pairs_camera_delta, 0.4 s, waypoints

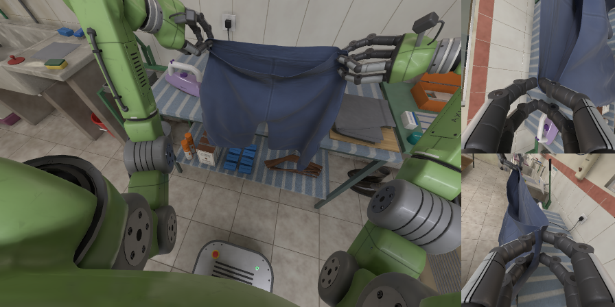R 285 -229 431, -72 -28 63, 42 -91 8, 0, tips 18 -4 148, 18 12 147, -18 7 148, -18 -9 148. L -74 -310 472, 55 -22 81, -11 94 33, 0, tips 19 7 147, 18 -7 148, -18 -4 147, -18 5 147. Base. Camera 1451, 0 -55 -83

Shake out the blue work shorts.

R: position x=+0 y=+13 z=+18 rotation rx=-2.8 ry=+0.8 rz=+1.3 grip=-1 thumb thumb_x=+1 thumb_y=+33 thumb_z=-23 index index_x=+0 index_y=-44 index_z=-31 middle middle_x=+0 middle_y=-45 middle_z=-35 ring ring_x=+0 ring_y=+45 ring_z=-35 | L: position x=-1 y=+11 z=+17 rotation rx=-1.0 ry=-1.3 rz=+0.9 thumb thumb_x=+0 thumb_y=-34 thumb_z=-22 index index_x=+0 index_y=+46 index_z=-36 middle middle_x=+0 middle_y=+43 middle_z=-35 ring ring_x=+0 ring_y=-43 ring_z=-34 | base forward=+0 left=+0 turn_left=+0.0
